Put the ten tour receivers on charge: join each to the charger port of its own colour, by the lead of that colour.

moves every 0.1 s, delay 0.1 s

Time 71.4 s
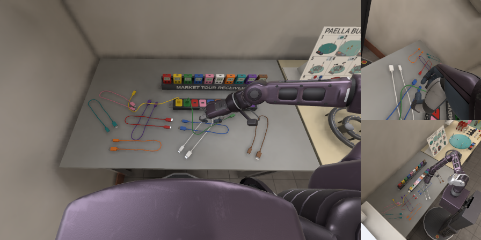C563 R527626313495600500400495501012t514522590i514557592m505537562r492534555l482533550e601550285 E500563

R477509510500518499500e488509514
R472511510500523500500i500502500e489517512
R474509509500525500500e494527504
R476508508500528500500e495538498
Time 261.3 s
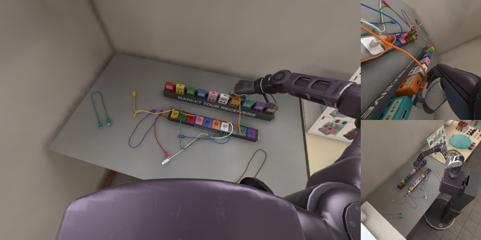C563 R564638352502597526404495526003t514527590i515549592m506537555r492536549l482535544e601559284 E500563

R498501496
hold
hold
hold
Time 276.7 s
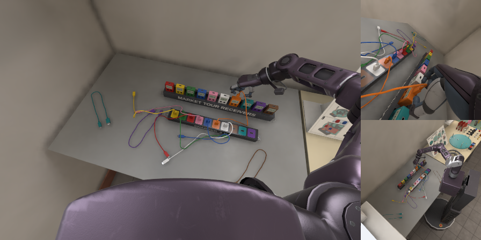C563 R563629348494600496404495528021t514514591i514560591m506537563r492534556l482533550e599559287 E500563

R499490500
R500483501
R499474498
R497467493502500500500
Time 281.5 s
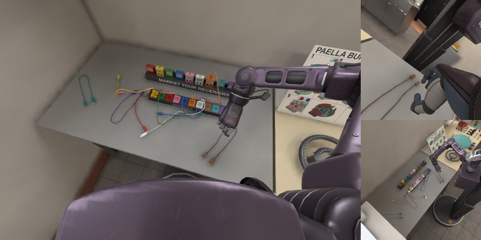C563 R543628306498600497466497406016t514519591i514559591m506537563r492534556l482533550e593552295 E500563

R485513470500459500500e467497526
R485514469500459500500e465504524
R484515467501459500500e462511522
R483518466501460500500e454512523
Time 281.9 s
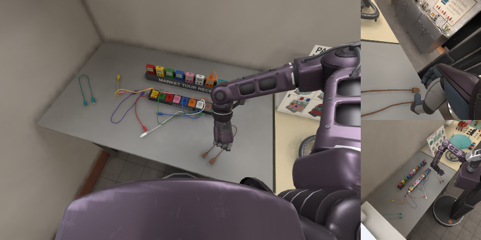C563 R538634294500600497522497403016t514519591i514559591m506537563r492534556l482533550e580551305 E500563

R482523465500467500500e447513522
R483526466500475500500
R488525476500486500500
R494520487
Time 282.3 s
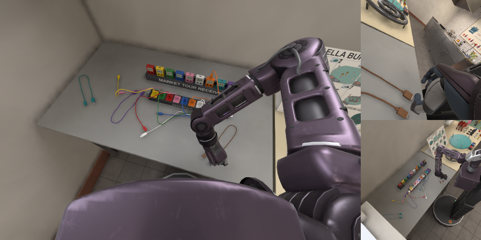C563 R531643281502600498564497423016t514519591i514559591m506537563r492534556l482533550e561557314 E500563

R498512496
R499505499500500500500
hold
hold
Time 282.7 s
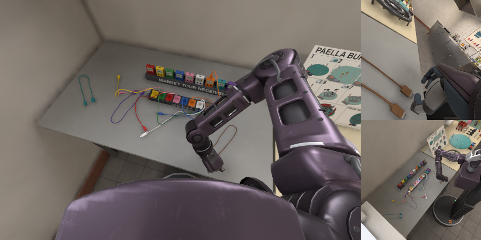C563 R530648278502600498568497427016t514519591i514559591m506537563r492534556l482533550e556563314 E500563

hold
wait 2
R500499500
hold
hold
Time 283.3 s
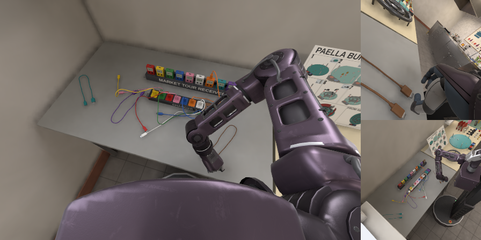C563 R530648278502600498568497426016t514519591i514559591m506537563r492534556l482533550e557563314 E500563

hold
R502508506500501500500
R505516511
R505518510
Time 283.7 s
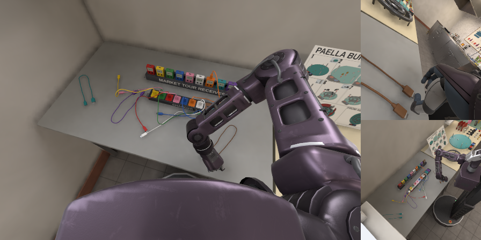C563 R531651280502600498567497426016t514519591i514559591m506537563r492534556l482533550e558564313 E500563

R502514504
R500511500
R499510499
R499507499
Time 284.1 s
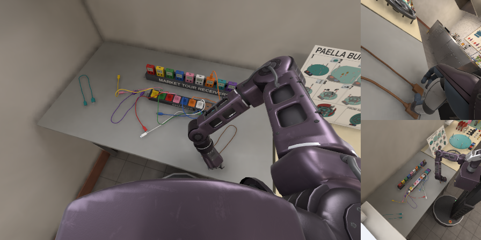C563 R532656281502600498567497426016t514519591i514559591m506537563r492534556l482533550e558567313 E500563

R499504500
hold
hold
Rt500505500i500495500
hold
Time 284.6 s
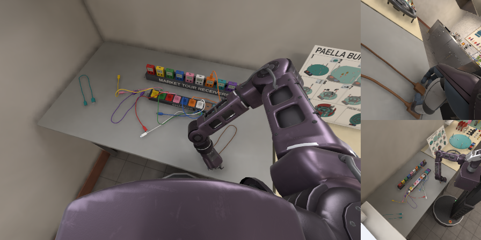C563 R532657281501600498567498426016t514519590i514559591m506537563r492534556l482533550e557568312 E500563

hold
R499501499i501495500
Rt501502500i501495500
R499501499t501502500i501495500
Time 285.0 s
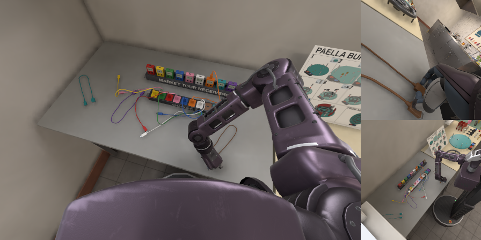C563 R532657281501600498567498426008t514524590i515552592m506537563r492534556l482533550e557568312 E500563

Rt501503500i500499500
Rt500501499i500498499m500500499
Rt500503498i500496498m500500497r500500498l500500498
Rt500505498i501494497
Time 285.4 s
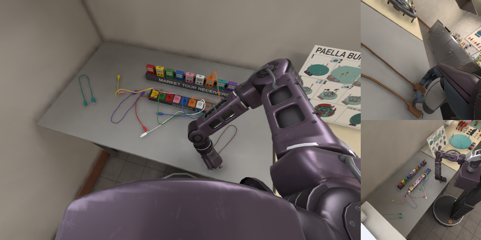C563 R532657281501600498567498426007t514525590i515551592m506537562r492534556l482533550e557568312 E500563

Rm500500497r500500497l501500498
R499496500t500506498i501493497m500500497l501500498
R499492500r500500498
R499486499m500500497r500500498l500500498
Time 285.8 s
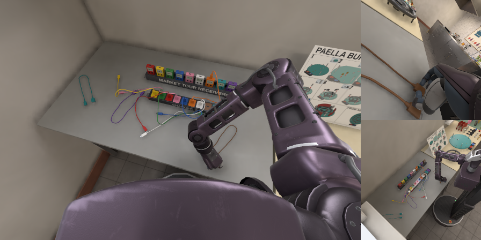C563 R532656281501600498567497426006t514525590i515550591m506537558r492534553l483533547e557568312 E500563

R499481499
R499475499t501507497m500500497r500500498l500500498e503479504
R499472500
R499480500m500500498r500500498l500501498
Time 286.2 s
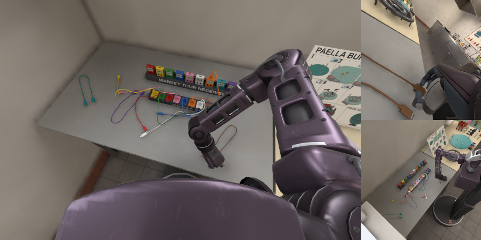C563 R532648281501600498567498426006t514525590i515550592m506537555r492533550l482533545e559563313 E500563

hold
hold
Rm500501499r500501499l500501499
R499500499
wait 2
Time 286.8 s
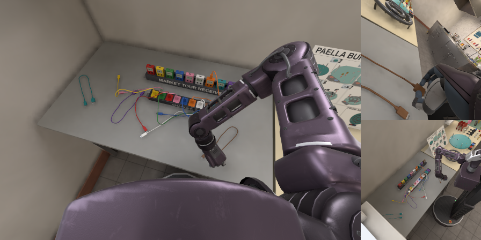C563 R532645281502600498567497426006t515525590i515550592m506538553r492534548l482535543e559559314 E500563

R499500499r500501499
hold
R499500499
hold
R499500499
hold
R494500504500503500500t500509496i502491495r499501499
R486501513500506500500
R480502521499515501500t501510496i502490495
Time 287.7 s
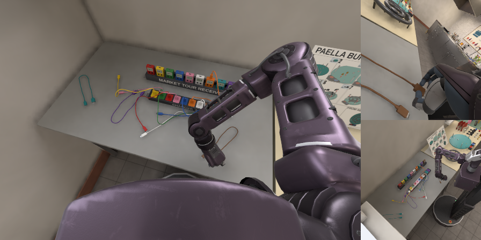C563 R530645283501600498564497423006t514525590i515550592m506538553r491536547l482535543e559559314 E500563

R478503524498525502500t501510496
R481502525498533503500
R485502525499537504500e522504492
R491501525499538504500e525504490
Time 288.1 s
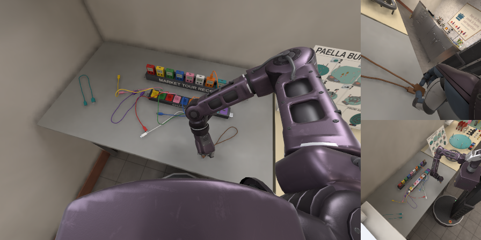C563 R522646293497600496529497404006t514525591i515550592m506538553r491536547l482535543e564561312 E500563

R496500525499537504500e528503488
R501500524500536504500e529504486
R504500522501537504500e532502483
R507499521501537504500e533501481
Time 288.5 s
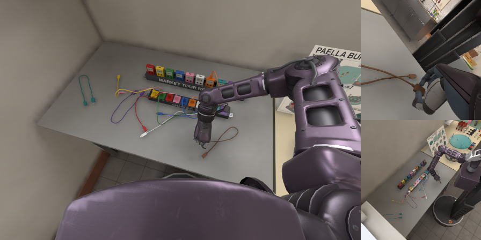C563 R522646302490600498485496401006t514525591i515550592m506538553r491536547l482535543e572562308 E500563

R510499520501537503500e533500479
R511498519502536503500e531500478
R511498518502537503500e531498476
R511498518503537503500e529500475
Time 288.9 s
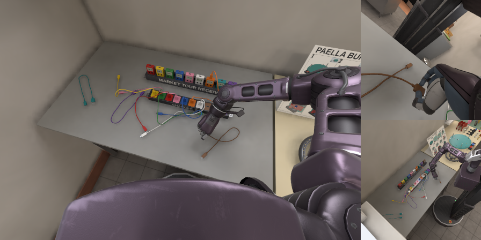C563 R526646311487599507434496425006t514525591i515550592m506538553r491536547l482535543e587562298 E500563

R512498518503537503500e526498476
R514498518504537503500e523497477
R515498518504536502500e520493480
R516498519504536501500
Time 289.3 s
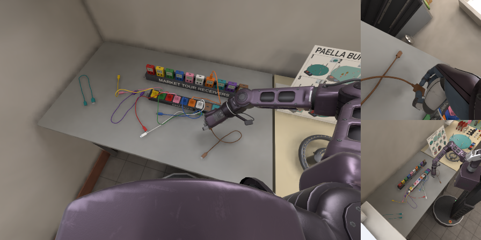C563 R531646318488598516408495461006t514525591i515550592m506538553r491536547l482535543e594562291 E500563

R517497520504537501500
R519496521504536501500
R521496523503534501500
R524496528503526500500
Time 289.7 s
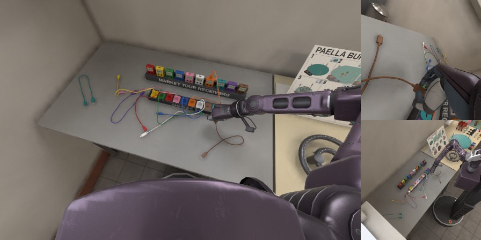C563 R539644327497597524401495509006t514525591i515550592m506538553r491536547l482535543e599557286 E500563

R526496535502514499500
R526498540
R523501541
R516504536
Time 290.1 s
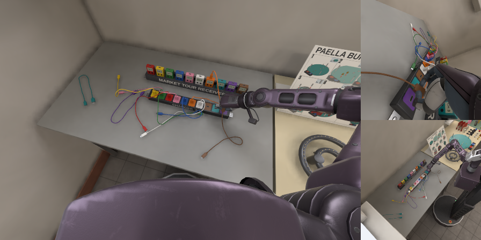C563 R549643341502597526404495527006t514525591i515550592m506538553r491536547l482535543e601557285 E500563

R508508525
R503509513
R501505505
hold
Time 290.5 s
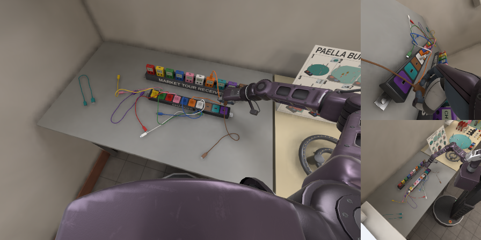C563 R553646350502597526404495526006t514525591i515550592m506538553r491536547l482535543e598566286 E500563

hold
hold
R498504499t501509496i501491496
R497508499t501507497i501492497
R497508499i501493497
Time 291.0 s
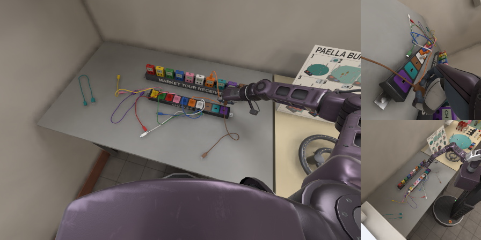C563 R553647350502596526404495526006t514525591i515550592m506538553r491536547l482535543e597567286 E500563

R498506500t501506498
R499505500i501494497
R500506501r500500501
R500507501t501505498m500500501
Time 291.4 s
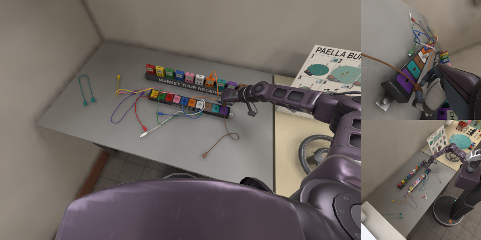C563 R553650350502596526404495527006t514525591i515550593m506538553r491536547l482535543e596569286 E500563

R499508499
R499507498i501494497r500500501l500500501
R498504497
R498502497m500499501
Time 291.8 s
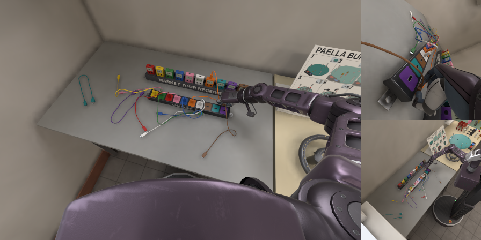C563 R553652351502596526404495527006t514525591i515550593m506538554r491536548l482535543e595571286 E500563

R498502497l501499501
R498501497
R498501497500500500500
Ri501495497r500499501
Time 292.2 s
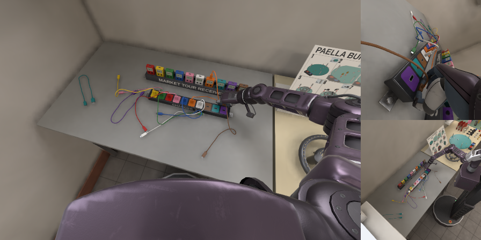C563 R553653350502596526404495527006t514525591i515550593m506537555r491536549l482534545e595571286 E500563

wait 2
R499489499499500500500t501507497i501492496
R499478499497500501500t502510496i502490495r500501499l500501499
R497473492489500503500m500501499e505479503
R494477482480500506500r500501498e502481505
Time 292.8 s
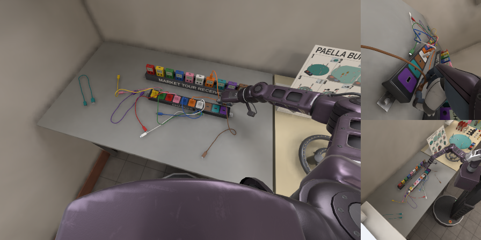C563 R553649350502597525404495527006t514525590i515550592m506537555r491535549l482534545e596569286 E500563

R491485473474500508500i502490495m500501498l500500499e499490505
R490494467471500508500e496498506
R489500464473500508500e496503504
R489504466477499507500
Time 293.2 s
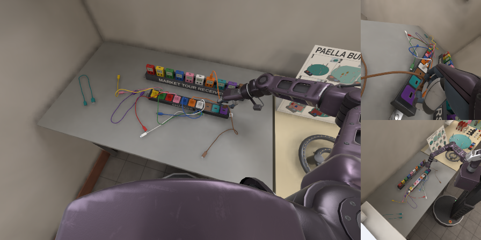C563 R550643340492599493404495529006t514525591i516550592m506538553r491536548l482535543e596564288 E500563

R492511476486500504500
R496517488494500501500
R499514498
R501506504502500499500
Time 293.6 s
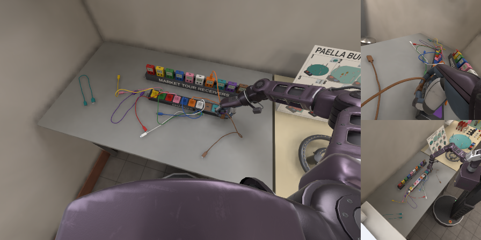C563 R547647330486595472405495530006t514525591i516550592m506538553r492536547l482535543e595568289 E500563

R501499507508500498500
R502496508514500496500
R502495508518500495500
R502496507519500494500
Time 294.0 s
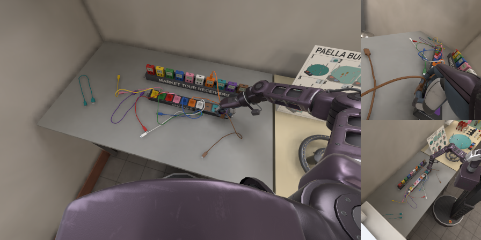C563 R547649332489598481405495529006t514525591i516550592m506538553r492536547l482535543e595568288 E500563

R501498506518500495500
R500499504516500496500e507493494
R499500502510500497500e504495497
hold
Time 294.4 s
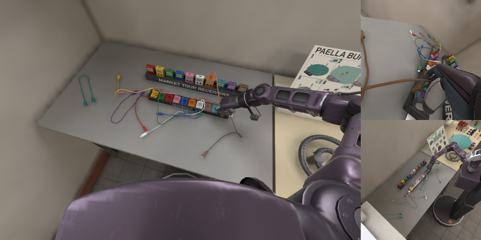C563 R548648336496600507404494528006t515525591i516550592m506538553r492536547l482535543e599564285 E500563

R499498498
R499496497499500500500
R499493497498500501500
R498491498496500501500
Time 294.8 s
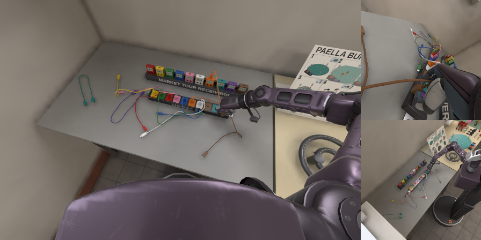C563 R548647336497600508404495528006t515525591i516550592m506538553r492536547l482535543e600563284 E500563

R499493499
R499496499
hold
hold
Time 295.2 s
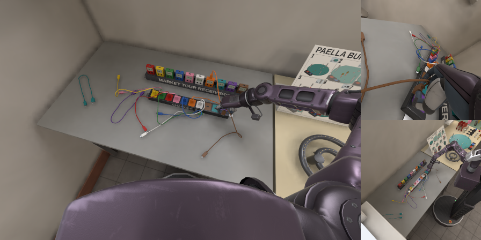C563 R548645335496600505404495528006t515525591i516550592m506538553r492536547l482535543e600562284 E500563

R499500500
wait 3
R484496510499500501500t501512494i502488493
R469492522498500501500t502518491i503483489m500500501
R461490528497500501500t502521488i503481486e473497532
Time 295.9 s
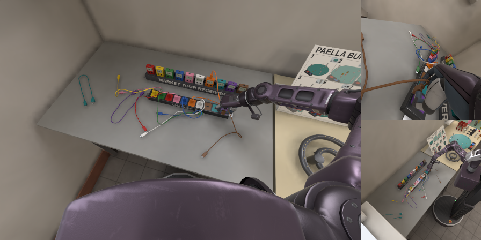C563 R546644337496600504404494528006t515525591i516550592m506538553r492536547l482535543e599562286 E500563

R464491525t503521488i503480486
R475497517499500500500m500500499
R485502509
R494503503
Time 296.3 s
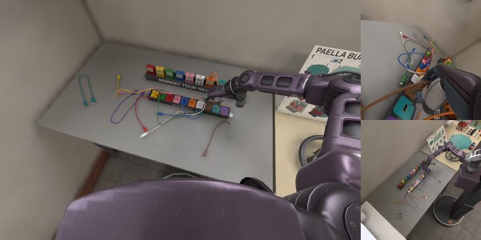C563 R534642346495600501404495528006t514525591i515550592m506538553r492536547l482535543e590562296 E500563

R497501501
hold
hold
hold
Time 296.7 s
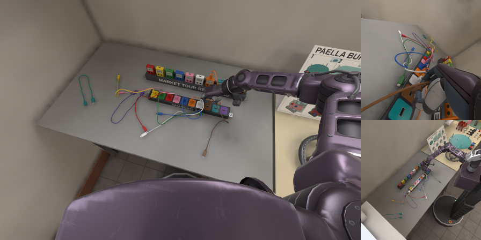C563 R532643347495600501404495528006t515525591i515550593m506538552r492536547l482535543e588563297 E500563

hold
hold
R500503500502498501500
R501505501504496502500
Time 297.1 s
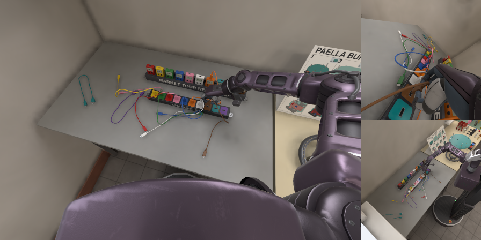C563 R532643347495600501404495528006t515525591i515550593m506538552r492536547l482535543e588563297 E500563

R501506501
R501505500
R499504500
R499504499
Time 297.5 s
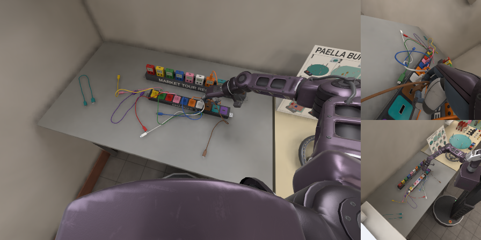C563 R533645348493600504403492525006t515525591i515550593m506538552r492536547l482535543e588567296 E500563

hold
R499502499
R500502500500498500500
R501501500500496500500
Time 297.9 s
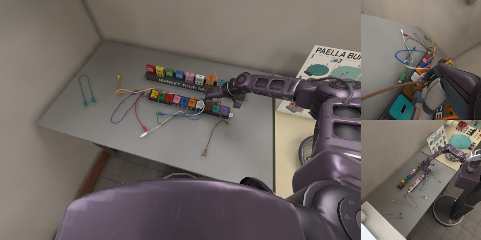C563 R533646348493600505403492525006t515525591i515550592m506538552r492536547l482535543e587567296 E500563

R500501498500499500500
R500501496500502500500
R498501497500504500500
R497501498500504500500
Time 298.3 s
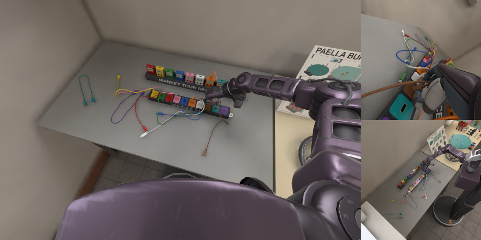C563 R533646348492600505403491523006t515525591i515550592m506538552r492536547l482535543e588568296 E500563

R497502500500502500500
R498502501500498500500
R500501501
R501501500
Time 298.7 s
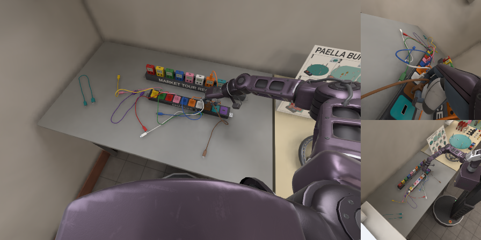C563 R532647348492600505404491526006t515525591i515550592m506538552r492536547l482535543e587568296 E500563

R500502499
R499502498
R499502498
R499503498
